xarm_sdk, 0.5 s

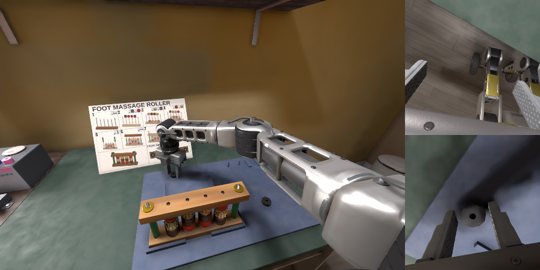R 573 -152 765, 0 0 -100, -82 -57 0, 41. L 289 281 1016, 0 0 -100, 0 -100 0, 110. Base. Camera 119 -43 1217, 76 -41 -51, -48 -88 0
right.set_servo_cartesian([573.5, -152.3, 765.2, 179.9, 0.2, -55.1])
right.set_gripper_position(315)
left.set_servo_cartesian([289.3, 280.5, 1016.0, 180.0, 0.0, 0.0])
left.set_gripper_position(850)
base.move(0.0, 0.0, 0.0)

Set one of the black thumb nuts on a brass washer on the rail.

right.set_servo_cartesian([573.6, -152.2, 761.8, 180.0, 0.1, -55.1])
right.set_gripper_position(176)
left.set_servo_cartesian([289.2, 280.6, 1016.1, 180.0, 0.0, 0.0])
